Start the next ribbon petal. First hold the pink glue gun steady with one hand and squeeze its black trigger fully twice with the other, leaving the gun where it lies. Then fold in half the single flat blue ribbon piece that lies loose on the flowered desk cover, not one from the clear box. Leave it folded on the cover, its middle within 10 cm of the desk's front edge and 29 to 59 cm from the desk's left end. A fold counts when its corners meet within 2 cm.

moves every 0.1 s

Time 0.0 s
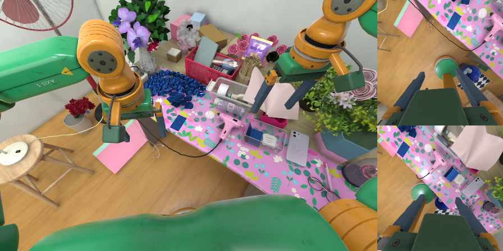C558 R552583313499600500599501514080e586532275 L474592296500600500599500514080e427540276

R499500499 L499500499500500500497
R498501501500503500500 L506504505504503499500
R496502505500507500500 L517511515510506497496
R493504509500510500500 L524515521513508496500
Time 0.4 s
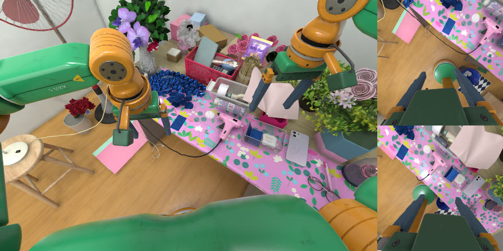C558 R551583315499600500600501507080e585531276 L479595300502600509600497508073e429541277

R491506512500511500500 L527515523515510495497
R490506514501511500500 L528513522515510495500
R490506514501511500500 L529511521515510495497
R490507513501511500500 L530509520516510495500
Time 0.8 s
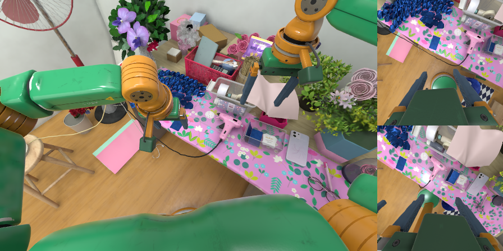C558 R547586320499600499600501493080e580530281 L490600309510596526599491494067e434545280

R491508513501511500500 L530507519516510495497
R491508514501511500500 L531506517515510494500
R490508513501511500500 L532504517515510494497
R490509513501511500500 L532503515515509495500
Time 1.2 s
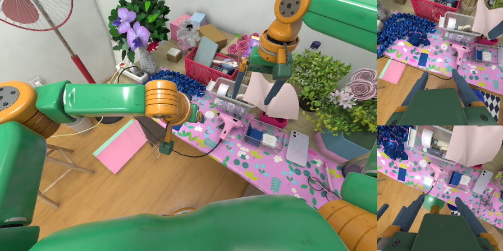C558 R543590327500600499597500474080e575531285 L505604318523586545596487476061e440549283

R491510512501511500500 L532501514516509495497
R492510512501511500500 L533500512516510495500
R492511511501511500500 L534499510515511495497
R493513510501511500500 L534498508515510495500
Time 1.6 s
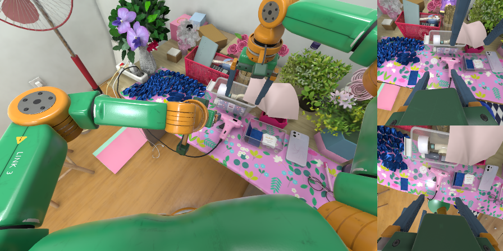C558 R539595333500600499591500458080e569533290 L520604323535573559591488460055e447553284

R494515508501511500500 L534496506515510494497
R495514505501511500500 L534495504515510494500
R497511502501511500500 L534495503515510495500
R498506500500508500500e495500502 L525495500511508496500
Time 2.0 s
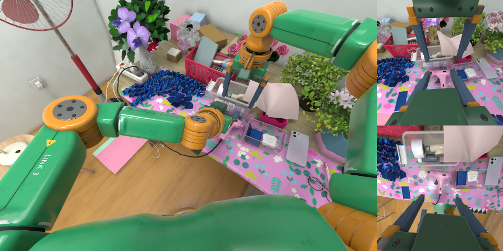C559 R538601335500600500583500444080e566536292 L534602326548557567584492446052e454558284

R499502499 L511497499
R499500499501501500500 L501499499502501499500
hold
hold
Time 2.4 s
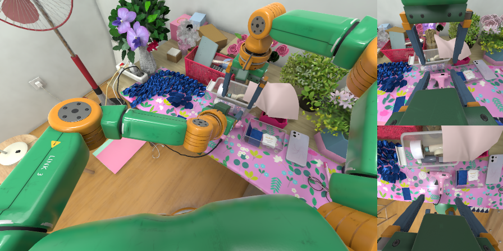C558 R538601336500600500582500443080e566535292 L536602326550554567583493444052e455559284

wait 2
R499499498 L499499498
R499499497
R499499497
hold
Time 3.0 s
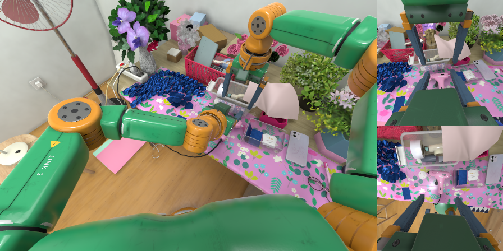C558 R538601335500600500582500443080e566535292 L535602326550554567582493444052e455559284

hold
R499500499 L499500499
R499504498e498505501 L499504499e500504500
R499510498e498512501 L499510499e500510500
R499516499e498518501 L499516499e500517500
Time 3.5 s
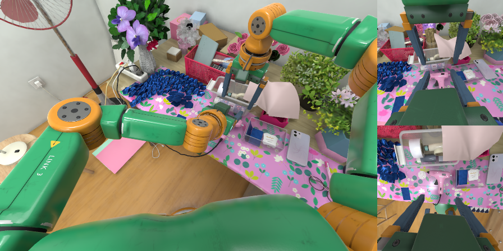C558 R538601335500600500582500443080e566534292 L535601326550554567583493444052e455559285

R499522499e499523502 L499522499e500522500
R499527499e499525502 L499527499e500525499
R500524498e499523501 L499524498e500524500
R500521498e499522501 L499522498e500522500
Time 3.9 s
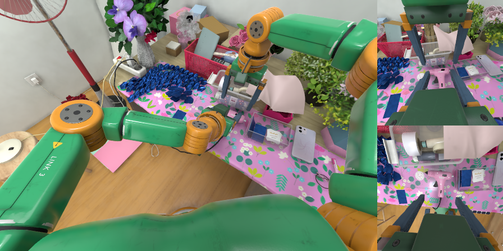C559 R538603335500600500582500443080e566535292 L535603326550554567583493444052e455560284

R499520499e499522501 L499520499e500521500
R499520499e498522501 L499520499e500520500
R499521499e498522501 L499521499e500521500
R499520499e499522501 L499521499e500522500
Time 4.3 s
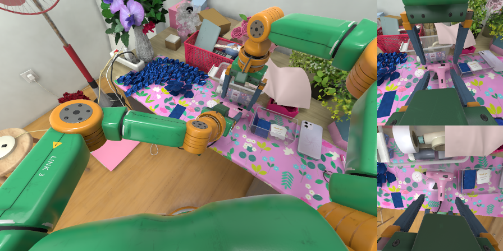C558 R538603335500600500582500443080e566537292 L535603326550554567583493444052e455561284

R499518498e499521501 L500519499e500520500
R500519498e499521501 L499519498e500520500
R500520499e499522501 L499520498e500520500
R500519499e498521501 L499519499e500519500
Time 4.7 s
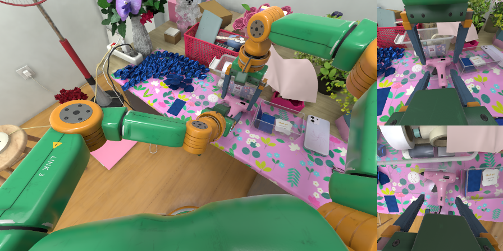C558 R538603335500600500582500443080e566536292 L535603326550554567583493444052e455560284

R499515499e498519500 L500514499e500517501
R499508498e498512500 L500507499e500511500
hold
L499500499
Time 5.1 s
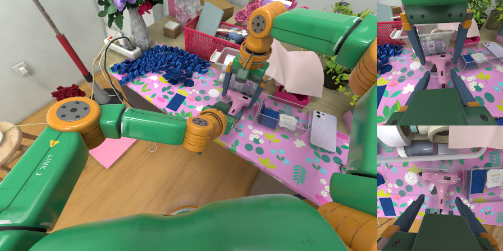C559 R538601335500600500582500443080e566534292 L535601326550554567582493444052e455559284

hold
hold
hold
L501505497
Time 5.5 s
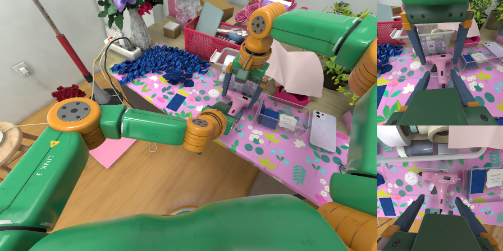C559 R538601335500600500582500443080e566534292 L535602326550554567583493444052e455559285

L504510495
L503516496
L502520497500501500500
L501517498e504504499
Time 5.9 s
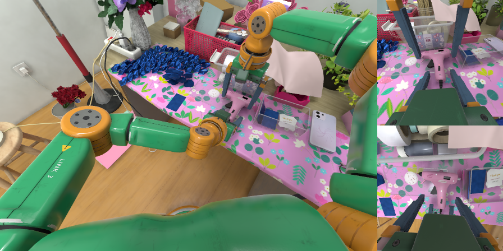C558 R538601335500600500582500443080e566534292 L537609324551554567582493443052e457563284

L499512498e506494501
L499506499
L499502499
hold
